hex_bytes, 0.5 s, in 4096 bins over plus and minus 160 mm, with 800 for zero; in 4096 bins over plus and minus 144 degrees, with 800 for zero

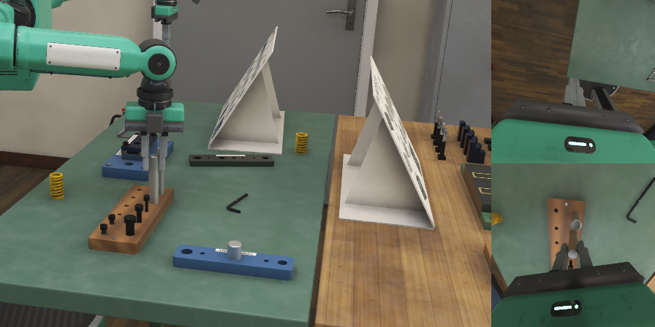R -157 478 1309, -1 100 0, 99 1 11, 21. L -229 400 2200, 0 100 0, -14 0 -99, 0. Base. Camera 582, 2 34 94, 100 -5 0

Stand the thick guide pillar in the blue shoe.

8167E56CD800800800FFF800800800800800800FFF800800800
